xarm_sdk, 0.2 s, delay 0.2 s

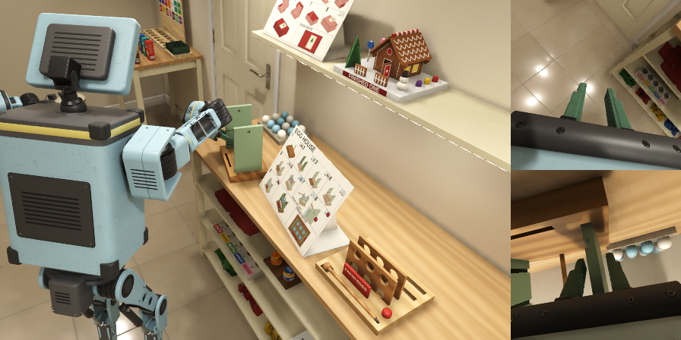R 641 -320 89, 33 -75 -58, 91 41 0, 32. L 466 352 154, 53 -24 -81, -26 -96 12, 30. Base. Camera -844 -688 999, 80 14 -58, 18 -98 1
right.set_servo_cartesian([640.5, -320.1, 89.4, -179.9, 54.9, 114.3])
right.set_gripper_position(247)
left.set_servo_cartesian([465.9, 351.7, 154.1, 171.6, -35.1, -10.1])
left.set_gripper_position(230)
base.move(0.0, 0.0, 0.0)

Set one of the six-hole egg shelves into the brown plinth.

right.set_servo_cartesian([638.7, -316.6, 92.7, -180.1, 55.0, 114.1])
right.set_gripper_position(246)
left.set_servo_cartesian([465.5, 346.7, 156.0, 172.2, -34.8, -11.1])
